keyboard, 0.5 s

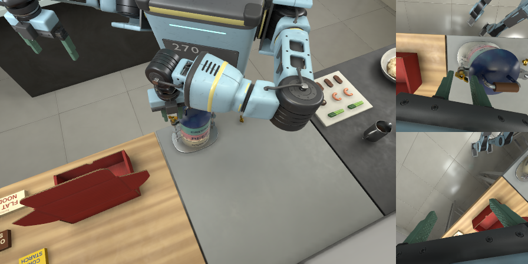R -413 478 526, 0 100 0, 97 0 -24, 110. L -83 625 400, 0 100 0, 98 0 22, 35. Base. Camera 817, -1 88 48, 100 1 0

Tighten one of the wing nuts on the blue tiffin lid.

L> q32 x35
